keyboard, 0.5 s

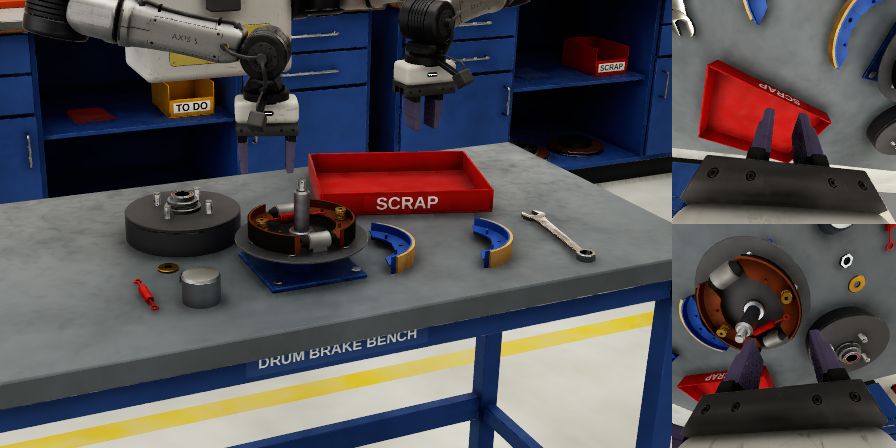R -100 509 1574, 0 100 0, -99 0 -11, 59. L 157 493 1775, 0 100 0, -91 0 -41, 25. Base. Camera 682, 1 36 93, 100 -1 0

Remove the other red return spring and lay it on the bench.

R> d32 f41 w24 q14
